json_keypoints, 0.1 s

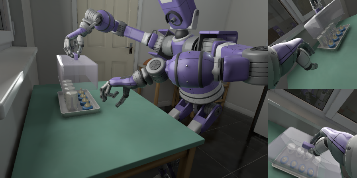R 629 -163 1043, 1 17 -98, 100 -1 1, 10, tips 15 34 124, 23 59 126, 6 60 125, -10 42 56. L 539 125 898, 29 -21 -93, -75 55 -36, 40, tips 15 -20 124, 24 -75 125, 7 -74 125, -10 -40 66. Base. Camera 750 677 1142, -46 -83 -30, -88 47 7
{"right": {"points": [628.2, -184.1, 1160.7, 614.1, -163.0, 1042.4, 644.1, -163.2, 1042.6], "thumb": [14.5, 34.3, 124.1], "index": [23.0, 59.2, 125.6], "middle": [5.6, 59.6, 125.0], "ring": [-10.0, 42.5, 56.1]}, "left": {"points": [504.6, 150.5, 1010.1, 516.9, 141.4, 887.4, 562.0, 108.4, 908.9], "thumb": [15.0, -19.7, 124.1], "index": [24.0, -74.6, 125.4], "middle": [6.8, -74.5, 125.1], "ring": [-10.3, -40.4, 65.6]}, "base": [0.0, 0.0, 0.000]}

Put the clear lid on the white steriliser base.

{"right": {"points": [627.2, -184.9, 1157.3, 619.2, -161.7, 1039.5, 639.2, -162.0, 1039.7], "thumb": [18.3, 63.5, 111.2], "index": [21.1, 43.6, 119.3], "middle": [5.2, 45.9, 118.2], "ring": [-10.0, 42.5, 56.0]}, "left": {"points": [504.5, 150.6, 1010.1, 516.7, 141.5, 887.4, 561.9, 108.4, 909.0], "thumb": [14.9, -20.1, 124.1], "index": [24.0, -74.1, 125.4], "middle": [6.7, -74.1, 125.1], "ring": [-10.4, -40.9, 65.4]}}
